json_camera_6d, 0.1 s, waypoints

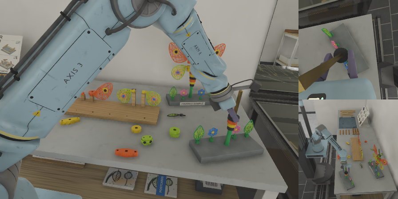R 272 58 615, 54 78 31, -12 44 -89, 41. Base. Camera 464, 4 -89 -45
{"arm": {"position": [0.272, 0.058, 0.615], "rotation": [0.834, -0.443, -0.330, -0.120, 0.437, -0.891], "gripper": 0.041}, "base": [0.000, 0.000, 0.000]}

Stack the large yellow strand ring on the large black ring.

{"arm": {"position": [0.272, 0.058, 0.615], "rotation": [0.833, -0.441, -0.334, -0.120, 0.445, -0.888], "gripper": 0.041}, "base": [0.000, 0.000, 0.000]}
